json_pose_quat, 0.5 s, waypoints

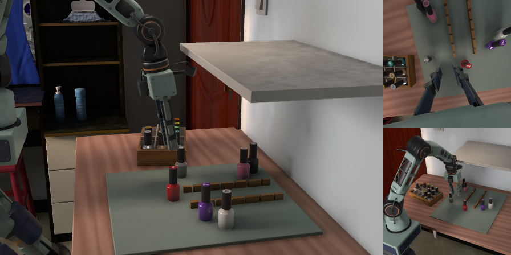R 480 -140 144, 17 2 -99, 8 -100 0, 35. Base. Camera 290 -1277 536, 20 93 -30, 98 -21 0
{"arm": {"position": [0.480, -0.140, 0.144], "rotation": [0.005, -0.996, -0.037, -0.086], "gripper": 0.035}, "base": [0.000, 0.000, 0.000]}

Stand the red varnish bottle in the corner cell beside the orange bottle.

{"arm": {"position": [0.470, -0.207, 0.130], "rotation": [-0.004, -0.996, 0.032, -0.084]}}
